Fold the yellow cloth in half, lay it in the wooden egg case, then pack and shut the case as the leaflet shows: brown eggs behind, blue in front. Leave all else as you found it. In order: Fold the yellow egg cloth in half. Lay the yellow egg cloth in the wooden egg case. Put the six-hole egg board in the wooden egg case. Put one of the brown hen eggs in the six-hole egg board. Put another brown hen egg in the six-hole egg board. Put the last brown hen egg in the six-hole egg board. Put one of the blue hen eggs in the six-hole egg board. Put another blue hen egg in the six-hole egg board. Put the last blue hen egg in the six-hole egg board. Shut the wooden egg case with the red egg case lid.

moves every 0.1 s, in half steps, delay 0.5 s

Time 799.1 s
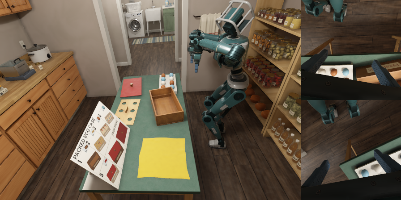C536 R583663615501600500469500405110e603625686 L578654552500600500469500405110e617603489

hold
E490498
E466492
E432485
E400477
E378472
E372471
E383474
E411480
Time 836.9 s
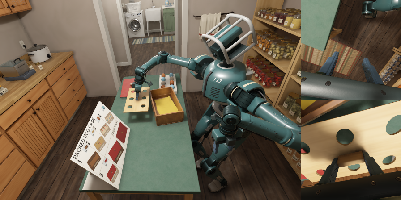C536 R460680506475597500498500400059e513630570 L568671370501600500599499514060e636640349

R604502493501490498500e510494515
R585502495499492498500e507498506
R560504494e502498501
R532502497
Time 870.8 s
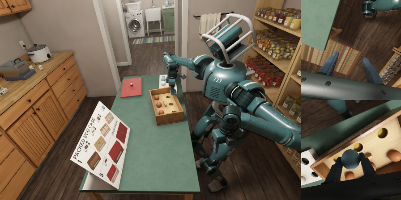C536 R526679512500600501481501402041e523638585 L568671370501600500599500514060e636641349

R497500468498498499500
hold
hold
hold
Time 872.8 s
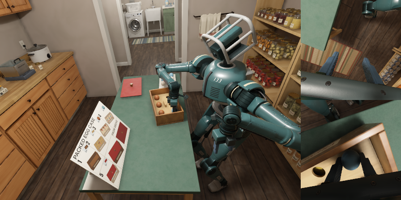C536 R524701481500600500488500401041e507649555 L568671370500600500599500514060e636640349

R501474498
R500444500
R500418508500502500500
R498408522
R495428555500502500500
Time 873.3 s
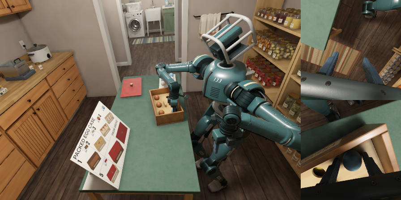C536 R525702482500600500489500401055e507649555 L568671370500600500599500514060e636641349

R492458587502504499500
R488486607502506499500
R489500611500506500500
R489506611500506500500
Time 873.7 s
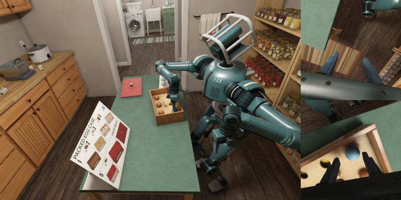C536 R525689483500600500488500401055e506644556 L568671370500600500599500514060e636641349

R490506614
R490506614502504499500
R488506613502506499500
R488504613502506501500
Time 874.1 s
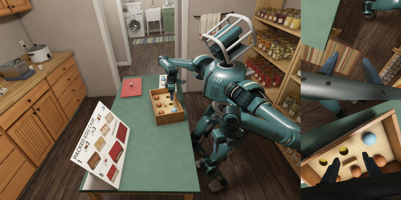C536 R522681501500600500485500401055e513639572 L568671370500600500599500514060e636641349

R488504613502506501500
R490506614502506501500
R489506611502506501500e607492533
R489504611502506501500e596498521
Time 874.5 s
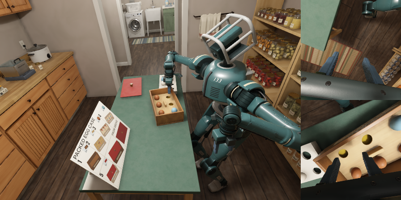C536 R520682525500600500482500402055e533641595 L568671370500600500599500514060e636641349

R488504613e584500512
R491506612501504498500
R491506612501506498500
R489504611502506501500
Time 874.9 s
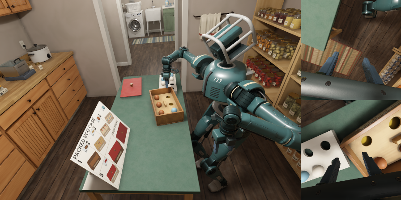C536 R518684548500600500478500403055e559639608 L568671370500600500599500514060e636641349

R489504611502504501500e534502499
R489508609502504501500
R488510605502506501500
R493516581
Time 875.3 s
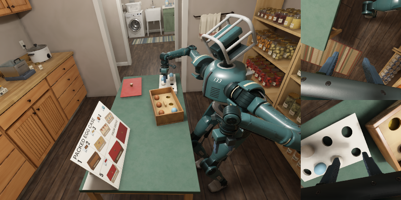C536 R515685571501600500474500403055e577638611 L568671370500600500599500514060e636641349

R495520553
R497516524
hold
R498500499500502500500
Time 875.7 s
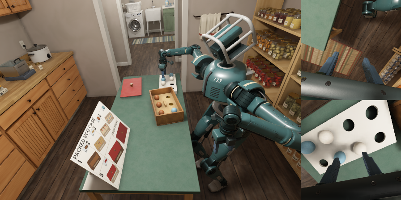C536 R513686592500600500471500404055e586638611 L568670370500600500599500514060e636640349

hold
hold
R498516499
R498534499500498500500
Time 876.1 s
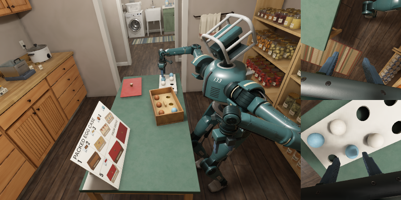C536 R512689605500600500469500405055e587637611 L568671370500600500599500514060e636640349

R496548501
R496552501e496504501
R496548501e496506501
R498536501e496506501
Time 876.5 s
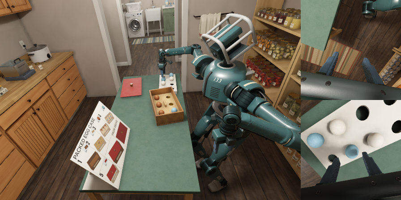C536 R511689605500600500468500405055e587637611 L568671370500600500599500514060e636640349

R500520500
hold
hold
R500498500500500500484
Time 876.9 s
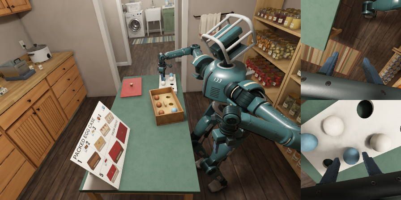C536 R511699604500600500469500405055e586637611 L568671370500600500599500514060e636641349

hold
hold
R499500502
hold
